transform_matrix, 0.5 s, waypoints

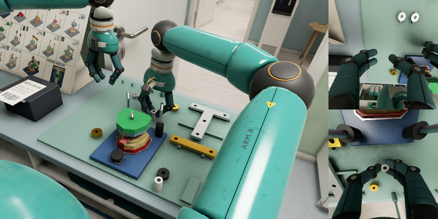R 535 0 43, 0 6 -100, 0 100 6, 7, tips 0 -11 145, 12 12 146, -12 13 146. L 524 163 113, 0 1 -100, 0 -100 -1, 25, tips 0 21 145, 12 -21 146, -12 -21 146. Base. Camera 24 -224 467, 75 29 -60, 41 -91 8
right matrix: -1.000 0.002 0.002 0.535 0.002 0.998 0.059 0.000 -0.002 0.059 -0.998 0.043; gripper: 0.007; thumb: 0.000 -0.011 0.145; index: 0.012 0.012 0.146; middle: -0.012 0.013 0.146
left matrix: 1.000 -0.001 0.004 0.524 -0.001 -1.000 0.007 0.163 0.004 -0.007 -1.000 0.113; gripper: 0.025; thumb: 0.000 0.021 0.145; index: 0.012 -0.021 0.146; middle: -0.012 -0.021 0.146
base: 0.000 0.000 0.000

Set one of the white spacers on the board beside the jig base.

right matrix: -1.000 0.001 0.000 0.535 0.001 0.998 0.058 0.000 0.000 0.058 -0.998 0.045; gripper: 0.016; thumb: 0.000 -0.016 0.145; index: 0.012 0.017 0.146; middle: -0.012 0.018 0.146
left matrix: 1.000 0.000 0.001 0.524 0.000 -1.000 0.009 0.163 0.001 -0.009 -1.000 0.112; gripper: 0.026; thumb: 0.000 0.022 0.146
